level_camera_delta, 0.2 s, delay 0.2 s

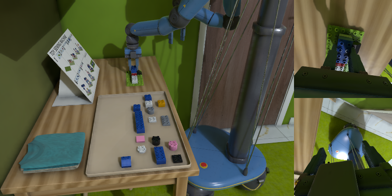R 183 415 1414, 0 100 -1, 78 0 62, 94. L -88 526 1234, 0 100 0, 100 0 10, 30. Base. Camera 574, -1 51 86, 100 2 0

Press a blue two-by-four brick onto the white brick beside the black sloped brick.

R499501500500500500500 L500518499500500500471 B500500500
